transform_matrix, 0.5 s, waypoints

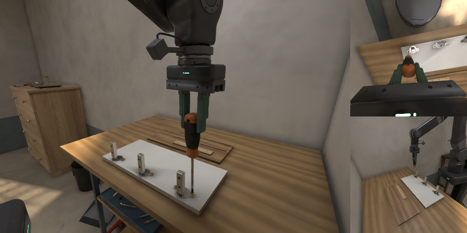R 483 -97 1006, 0 0 -100, -13 99 0, 31. Base. Camera 248 -323 1120, 61 74 -28, 77 -64 -1
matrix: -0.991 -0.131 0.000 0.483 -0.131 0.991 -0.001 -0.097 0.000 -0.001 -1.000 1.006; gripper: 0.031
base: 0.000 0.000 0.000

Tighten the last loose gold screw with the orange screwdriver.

matrix: -0.931 -0.365 -0.002 0.483 -0.365 0.931 -0.001 -0.097 0.002 0.000 -1.000 1.012; gripper: 0.023
